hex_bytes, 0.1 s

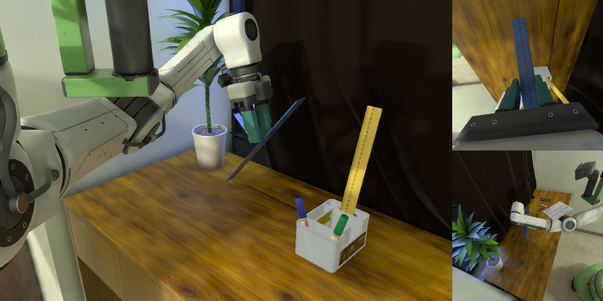R 68 338 842, 21 96 -18, 66 0 75, 33. Camera 579, -1 41 91, 100 2 0

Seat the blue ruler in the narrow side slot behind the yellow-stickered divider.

6ED8387E87F66CE7EAB68
